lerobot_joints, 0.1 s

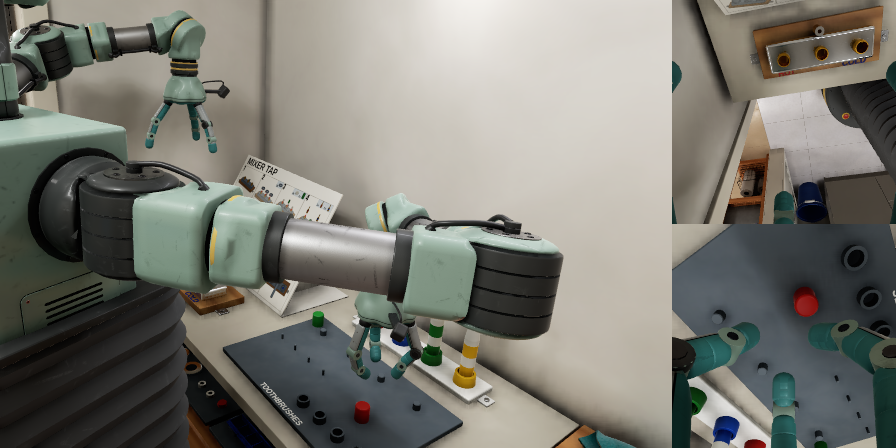R joints 88 73 -99 125 -127 97 105, 372 -362 106, 1 0 -100, -14 99 0, 40, tips 0 -28 147, 24 14 146, -25 14 147. L joints 114 35 -101 71 -116 123 -98, 576 271 338, 0 0 -100, 0 -100 0, 142, tips 0 82 147, 71 -41 147, -71 -41 147. Torso joints 377. Base. Camera -285 -644 593, 81 47 -34, 52 -85 7
{"right_j1.pos": 87.7, "right_j2.pos": 73.3, "right_j3.pos": -99.0, "right_j4.pos": 124.5, "right_j5.pos": -126.9, "right_j6.pos": 96.9, "right_j7.pos": 104.5, "right_grip.pos": 28, "right_thumb_x.pos": 0.0, "right_thumb_y.pos": -28.0, "right_thumb_z.pos": 146.8, "right_index_x.pos": 24.0, "right_index_y.pos": 14.0, "right_index_z.pos": 146.1, "right_middle_x.pos": -24.6, "right_middle_y.pos": 14.0, "right_middle_z.pos": 146.5, "left_j1.pos": 113.8, "left_j2.pos": 35.3, "left_j3.pos": -100.9, "left_j4.pos": 70.6, "left_j5.pos": -115.5, "left_j6.pos": 123.2, "left_j7.pos": -97.9, "left_grip.pos": 100, "left_thumb_x.pos": 0.0, "left_thumb_y.pos": 82.0, "left_thumb_z.pos": 146.6, "left_index_x.pos": 71.1, "left_index_y.pos": -41.0, "left_index_z.pos": 146.5, "left_middle_x.pos": -71.1, "left_middle_y.pos": -41.0, "left_middle_z.pos": 146.5, "t1.pos": 376.6, "forward.pos": 0.0, "left.pos": 0.0, "turn_left.pos": 0.0}

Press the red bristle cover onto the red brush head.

{"right_j1.pos": 81.3, "right_j2.pos": 73.2, "right_j3.pos": -100.8, "right_j4.pos": 127.5, "right_j5.pos": -130.9, "right_j6.pos": 90.6, "right_j7.pos": 111.5, "right_grip.pos": 28, "right_thumb_x.pos": 0.0, "right_thumb_y.pos": -28.0, "right_thumb_z.pos": 146.8, "right_index_x.pos": 24.7, "right_index_y.pos": 14.8, "right_index_z.pos": 146.2, "right_middle_x.pos": -24.2, "right_middle_y.pos": 14.2, "right_middle_z.pos": 146.6, "left_j1.pos": 113.9, "left_j2.pos": 35.3, "left_j3.pos": -101.0, "left_j4.pos": 70.5, "left_j5.pos": -115.5, "left_j6.pos": 123.2, "left_j7.pos": -98.0, "left_grip.pos": 100, "left_thumb_x.pos": 0.0, "left_thumb_y.pos": 82.0, "left_thumb_z.pos": 146.6, "left_index_x.pos": 71.1, "left_index_y.pos": -41.1, "left_index_z.pos": 146.5, "left_middle_x.pos": -71.1, "left_middle_y.pos": -41.0, "left_middle_z.pos": 146.5, "t1.pos": 376.5, "forward.pos": 0.2, "left.pos": 0.2, "turn_left.pos": 0.0}
